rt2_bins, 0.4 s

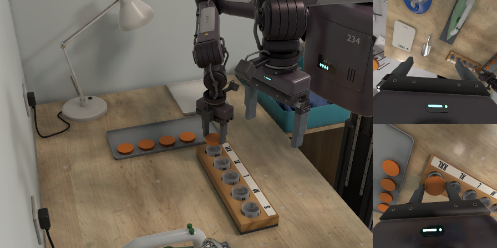R 312 -288 898, 0 0 -100, -23 97 0, 54. L 558 179 1269, 0 0 -100, 0 -100 0, 110. Base. Camera 1148 722 1774, -49 -68 -53, -81 59 -1

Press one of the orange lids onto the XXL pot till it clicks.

0 128 129 106 127 127 128 152 128 128 128 128 128 128 0 128 128 128
